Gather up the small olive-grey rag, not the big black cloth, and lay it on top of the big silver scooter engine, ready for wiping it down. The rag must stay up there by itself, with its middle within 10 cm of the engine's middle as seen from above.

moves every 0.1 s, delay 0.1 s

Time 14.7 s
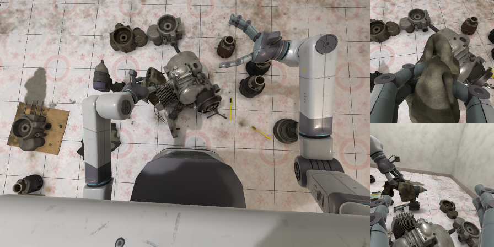C584 R536614328403507523521477595126t500425646i512574647m488574647e603617219 L457649308517576563597499475010t500512643i512485646m488485644e415618183

L508498505e425485546
L506499504500502500500e438481546
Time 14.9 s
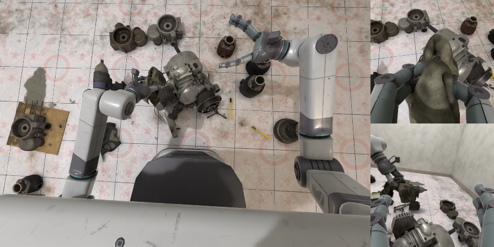C584 R536614328403507523521477595126t500425646i512574647m488574647e603617219 L459649310517576563597500474010t500512643i512485646m488485644e399615192

L505500503e455482541
L506499504e468485537
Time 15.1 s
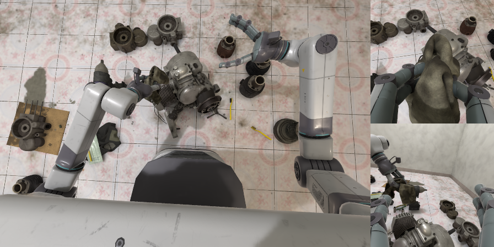C584 R536614328403507523521477595126t500425646i512574647m488574647e603617219 L460649310517576563596500474010t500512643i512485646m488485644e389611200

L510499507500502500500e473485543
L518499514500503500500e479485556
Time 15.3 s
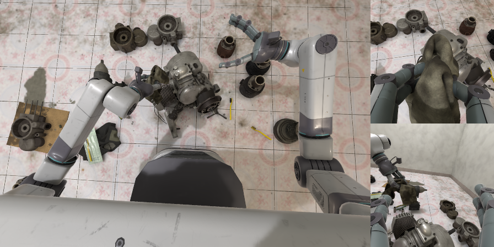C584 R536614328403507523521477595126t500425646i512574647m488574647e603617219 L462649312518576563596500473010t500512643i512485646m488485644e383608209

L524499519500504500500e493492555
L530499523501504500500e506498551
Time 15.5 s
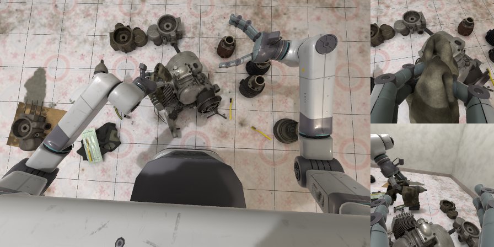C584 R536614328403507523521477595126t500425646i512574647m488574647e603617219 L467649316519575563596500471010t500512643i512485646m488485644e381606221

L536502526501505500500e515502551
L540506529501505499500e519498555
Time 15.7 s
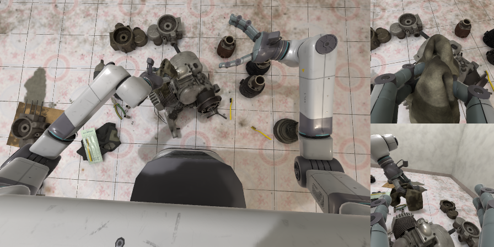C584 R536614328403507523521477595126t500425646i512574647m488574647e603617219 L474650322521575563595500469010t500512643i512485646m488485644e384606231

L541515529500504499500e519490562
L537523526501503500500e518480565
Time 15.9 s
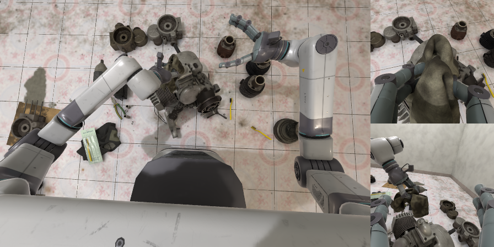C584 R536614328403507523521477595126t500425646i512574647m488574647e603617219 L483653329523575562594499466010t500512643i512485646m488485644e388604244

L529531520e516470565
L520535514500502500500e517462562
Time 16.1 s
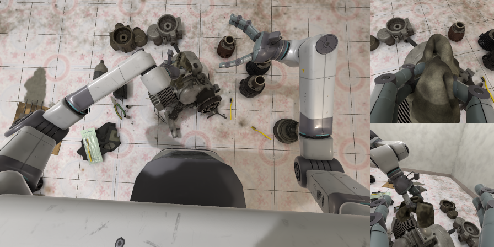C584 R536614328403507523521477595126t500425646i512574647m488574647e603617218 L490660333523574563594500466010t500512643i512485646m488485644e392598258

L511533507e519458556
L505529502e524455553
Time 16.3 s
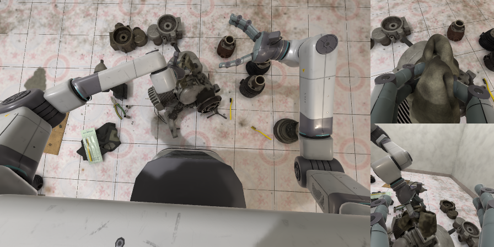C584 R536614328403507523521477595126t500425646i512574647m488574647e603617218 L493668335523574563594500465010t500512643i512485646m488485644e396589270

L502527499e532452551
L499523499e540452546
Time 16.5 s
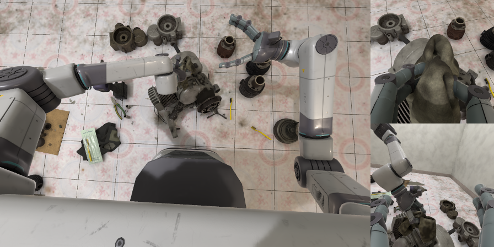C584 R536614328403507523521477595126t500425646i512574647m488574647e603617218 L494674335524574563594500465010t500512643i512485646m488485644e402579281

L498516499e540461534
L497510499e534472523
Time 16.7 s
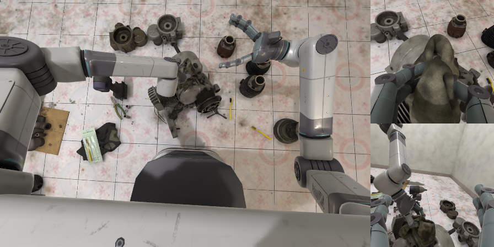C584 R536614328403507523521477595126t500425646i512574647m488574647e603616218 L493678336524574563594500465010t500512643i512485646m488485644e410570289

L497505499e520486511
Le509496504
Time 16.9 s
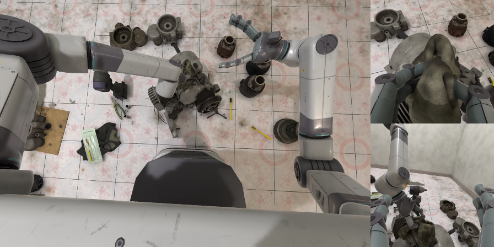C584 R536614328403507523521477595126t500425646i512574647m488574647e603616218 L493680336524574563594500465010t500512643i512485646m488485644e414566291

hold
hold
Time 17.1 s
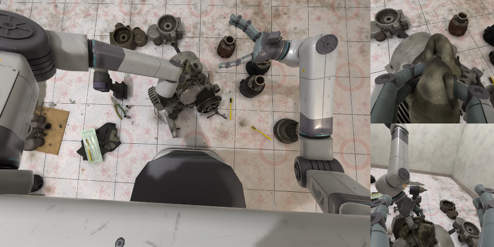C584 R536614328403507523521477595126t500425646i512574647m488574647e603617218 L493680336524574562594500465010t500512643i512485646m488485644e415566291

hold
hold
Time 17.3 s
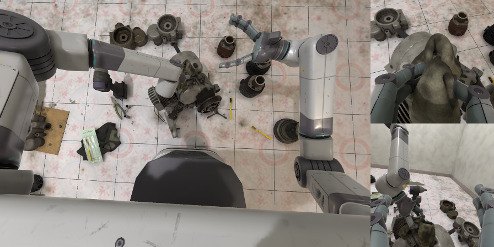C585 R536614328403507523521477595126t500425646i512574647m488574647e603616218 L493680336524574562594500465010t500512643i512485646m488485644e415566291

L500497499
hold
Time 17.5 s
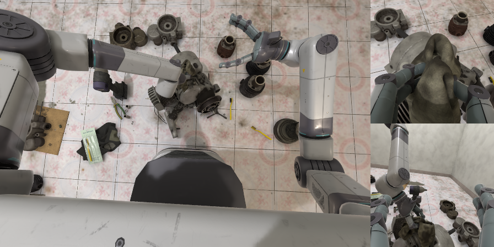C584 R536614328403507523521477595126t500425646i512574647m488574647e603616218 L493680336524574562594500465010t500512643i512485646m488485644e415566291

L500497499
hold
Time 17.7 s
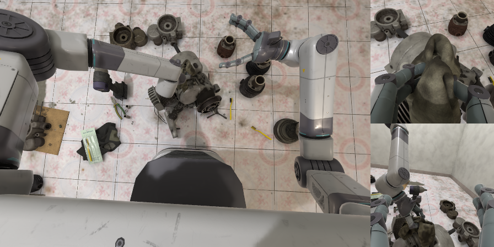C584 R536614328403507523521477595126t500425646i512574647m488574647e603616218 L493679335524574562594500465010t500512643i512485646m488485644e415566291

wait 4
L500498499500500500500t500478488i500521491m500515494
Lt500491495i500509496m500505498
Lt500512502i500491501m500489502
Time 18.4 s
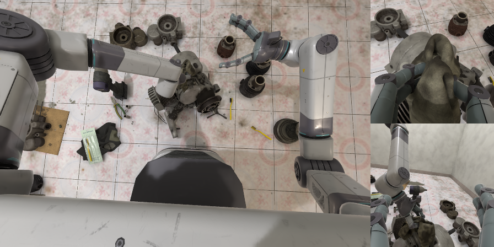C584 R536614328403507523521477595126t500425646i512574647m488574647e603616218 L493679335524575562594500465011t500512643i512485646m488485644e415566292

L499499500t500523502i500480501m500480502
Lt500524502i500480501m500480502
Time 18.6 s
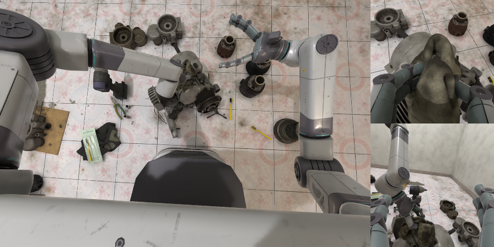C584 R536614328403507523521477595126t500425646i512574647m488574647e603616218 L493679336524575562594500465030t500523645i512477647m488475646e415566292

Lt500520501i500484500
Lt500507500i500494500m500495500
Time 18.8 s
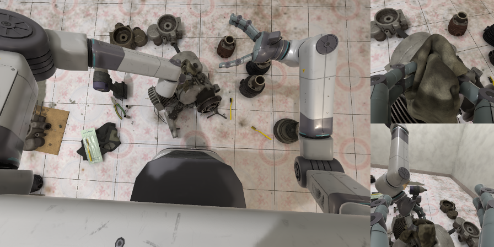C584 R536614328403507523521477595126t500425646i512574647m488574647e603616218 L493679336524575562594500465056t500537645i512465647m488464647e415566292

L500498499t500499500i500499500m500500499
Lt500502500i500496500m500496500
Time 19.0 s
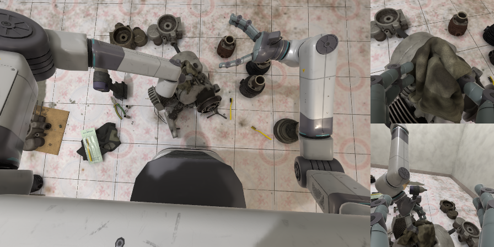C584 R536614328403507523521477595126t500425646i512574647m488574647e603616218 L493679335524575562594500465059t500539645i512463647m488464646e415566292

Lt500509500i500490500m500490500
Lt500515500i500485500m500485500
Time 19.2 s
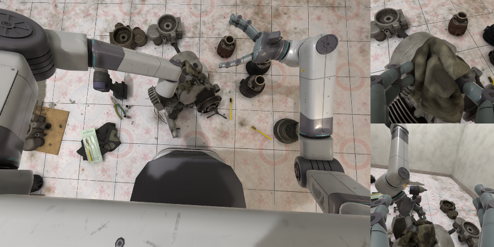C584 R536614328403507523521477595126t500425646i512574647m488574647e603616218 L493679335524575562594500465065t500542646i512459647m488460647e415566292

Lt500512500i500488500m500487500
hold
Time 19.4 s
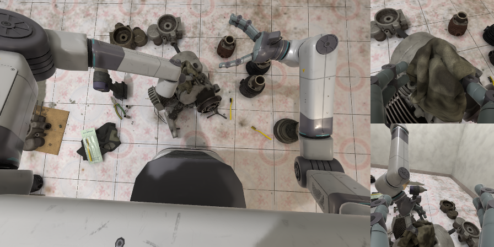C584 R536614328403507523521477595126t500425646i512574647m488574647e603616218 L493679335524575562594500465084t500551646i512450647m488451647e415566292

hold
hold
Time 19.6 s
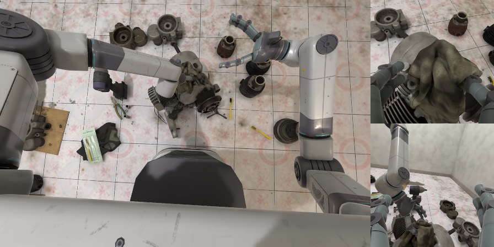C584 R536614328403507523521477595126t500425646i512574647m488574647e603616218 L493679335524575562594500465089t500553646i512448647m488447647e415566292

hold
L500497500t500503500i500497500m500498500
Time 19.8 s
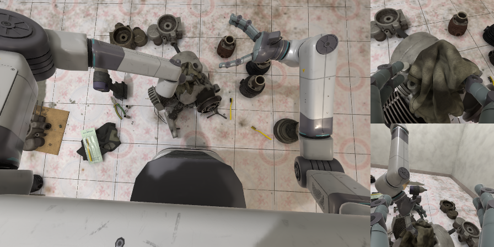C584 R536614328403507523521477595126t500425646i512574647m488574647e603616218 L493679335524575562594500465089t500554646i512448647m488447647e415566292

L500492500t500508500i500491500m500492500
L499485499t500514500i500486500m500487500
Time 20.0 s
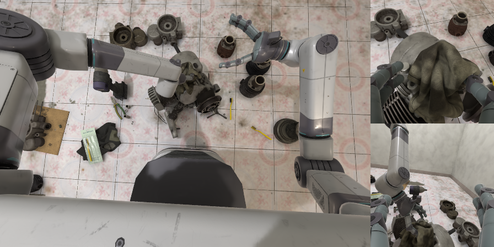C585 R536614328403507523521477595126t500425646i512574647m488574647e603616218 L493678336524574562594500465095t500557646i512444647m488445647e414565292

L499478499t500513501i500485500m500485500
L499470499t500507500
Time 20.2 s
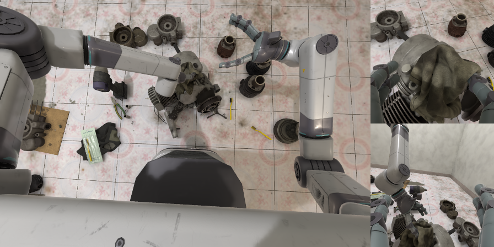C585 R536614328403507523521477595126t500425646i512574647m488574647e603616218 L493674335524575562594500465115t500567646i512434647m488434647e413562292

L499462499t500505500e492475503
L499457496e492471503
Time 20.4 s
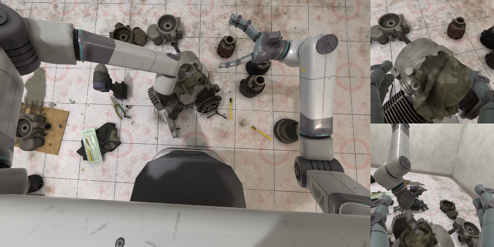C584 R536614328403507523521477595126t500425646i512574647m488574647e603616218 L493666335524574562594500465122t500569646i512430647m488430647e410557292

L497455493e488471500
L496456489e486473498
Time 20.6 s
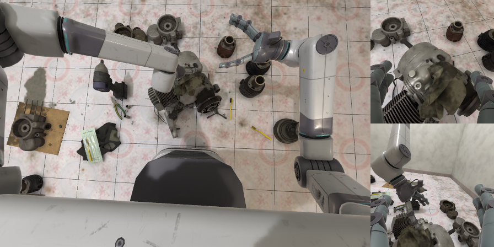C584 R536614328403507523521477595126t500425646i512574647m488574647e603617218 L492657334524574562594500465125t500572646i512429647m488430647e407550293

L494460486e486476497
L494466484
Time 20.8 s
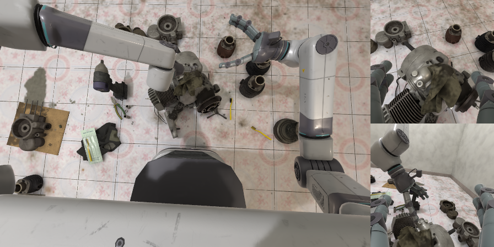C584 R536614328403507523521477595126t500425646i512574647m488574647e603617218 L491648331524574562594500465125t500572646i512429647m488430647e404544292

L494472486
L495476487
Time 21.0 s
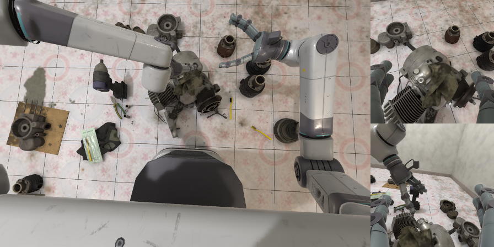C585 R536614328403507523521477595126t500425646i512574647m488574647e603616218 L490641328524574562593500465125t500572646i512429647m488430647e400540290

L496482489
L498487492
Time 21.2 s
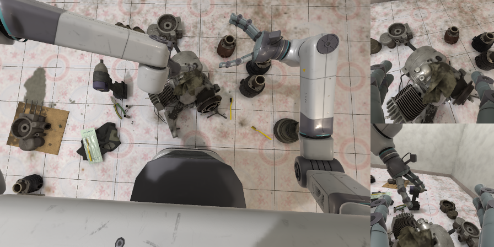C585 R536614328403507523521477595126t500425646i512574647m488574647e603616218 L489638325524574562593500465125t500572646i512429647m488430647e398538289

L499493497
L499497499
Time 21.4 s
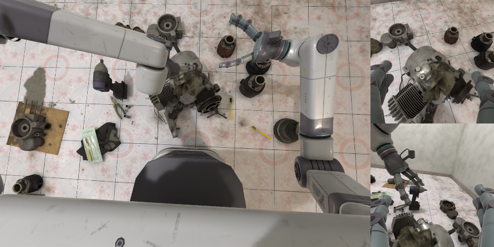C585 R536614328403507523521477595126t500425646i512574647m488574647e603616218 L489636325524574562594500465125t500572646i512429647m488430647e398538289

hold
hold
